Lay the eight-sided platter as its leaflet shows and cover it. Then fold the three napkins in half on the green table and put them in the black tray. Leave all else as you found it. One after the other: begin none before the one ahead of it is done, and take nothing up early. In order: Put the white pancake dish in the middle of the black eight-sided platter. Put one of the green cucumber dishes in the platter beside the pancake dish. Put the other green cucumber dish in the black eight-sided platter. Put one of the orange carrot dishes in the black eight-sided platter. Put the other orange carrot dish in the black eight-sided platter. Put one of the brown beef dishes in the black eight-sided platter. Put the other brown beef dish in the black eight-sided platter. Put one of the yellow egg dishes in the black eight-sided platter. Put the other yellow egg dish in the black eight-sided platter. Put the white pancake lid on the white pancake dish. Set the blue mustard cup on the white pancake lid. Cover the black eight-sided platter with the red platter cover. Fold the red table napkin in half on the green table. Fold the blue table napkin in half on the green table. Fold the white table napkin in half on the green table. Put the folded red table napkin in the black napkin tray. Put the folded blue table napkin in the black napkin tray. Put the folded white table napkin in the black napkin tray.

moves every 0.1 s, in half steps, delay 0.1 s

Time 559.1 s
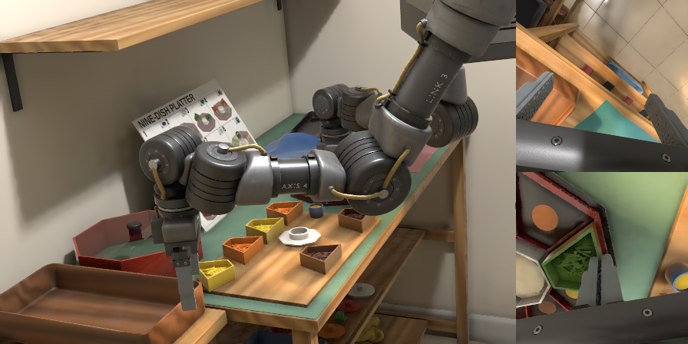C518 R531661702499600500489500401002e584607645 L462633529500600500504500400110e534594535

R500506500
hold
R500504500
R500500500
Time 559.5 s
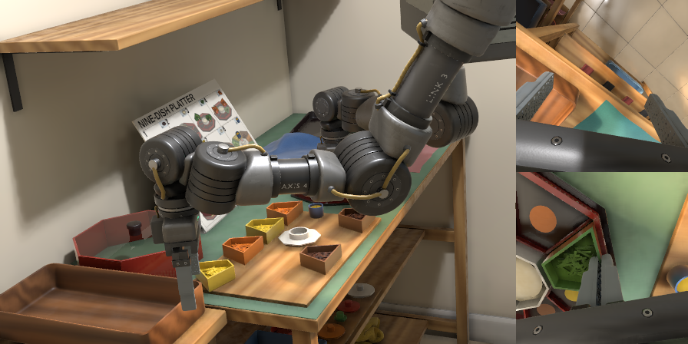C518 R531663702499600500489500401002e584607645 L462633529500600500504500400110e534594535

hold
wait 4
R502500500500500500517
hold
hold
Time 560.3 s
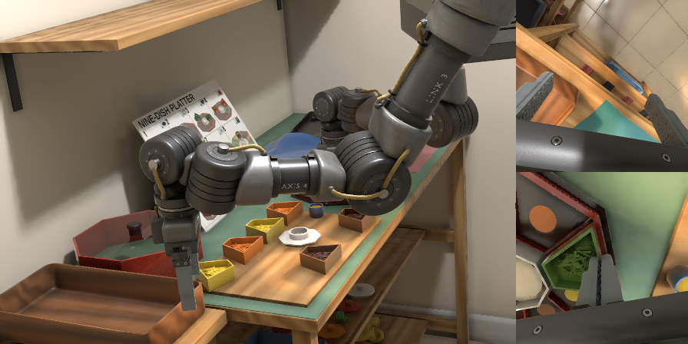C518 R531663702499600500489500401002e584607645 L462633529500600500504500400110e534594535

R500500500
hold
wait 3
R500494500
R500488500
